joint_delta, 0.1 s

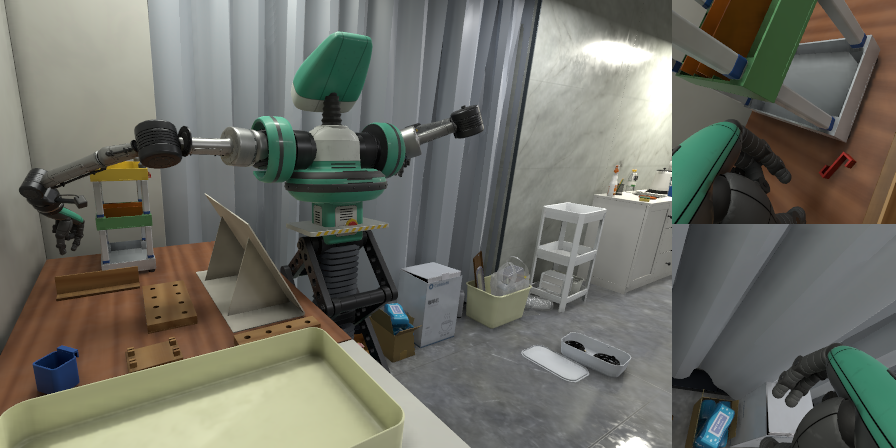R joints 65 137 -61 128 -85 47 -153, 303 -524 296, 1 0 -100, 91 -41 1, 36, tips 15 21 124, 24 73 126, 6 73 126, -10 40 66, -21 39 60. L joints 76 107 -101 57 -30 63 74, 231 741 119, 5 17 -98, -84 54 5, 13, tips 15 -27 124, 15 -67 126, 6 -43 74, -10 -40 66, -22 -39 60. Torso joints 273. Base. Camera -1011 601 479, 83 -50 -25, -51 -86 4

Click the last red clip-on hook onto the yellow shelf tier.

R500500500500500500500499t500500500i501500500r500500500l500500500 L501457453468562483538500t500500500i500500500m500500500r500500500l500500499 B500500500
